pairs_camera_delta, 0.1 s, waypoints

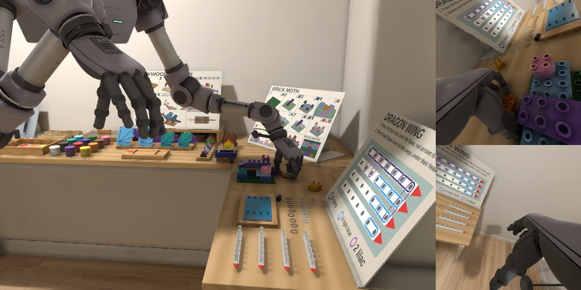R -143 -31 559, 1 97 24, 88 11 -46, 96, tips 15 -12 123, 26 105 124, 5 106 125, -16 106 122, -40 102 103. L 237 115 1239, 0 97 25, -59 -20 79, 24, tips 16 -19 108, 23 -73 109, 5 -43 75, -11 -40 66, -27 -38 59. Base. Camera 414, -1 -97 -25

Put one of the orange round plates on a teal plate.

R: position x=+0 y=+0 z=+0 rotation rx=+0.3 ry=+0.6 rz=+0.2 thumb thumb_x=+0 thumb_y=+0 thumb_z=+0 index index_x=+0 index_y=+0 index_z=+0 middle middle_x=+0 middle_y=+0 middle_z=+0 ring ring_x=+0 ring_y=+0 ring_z=+0 | L: position x=-1 y=+4 z=+2 rotation rx=+0.6 ry=-0.5 rz=-0.3 grip=-6 thumb thumb_x=+0 thumb_y=-5 thumb_z=+1 index index_x=+0 index_y=+4 index_z=+1 middle middle_x=+0 middle_y=+1 middle_z=+1 ring ring_x=+0 ring_y=+0 ring_z=+0 little little_x=+0 little_y=+0 little_z=+0 | base forward=+0 left=+0 turn_left=+0.0
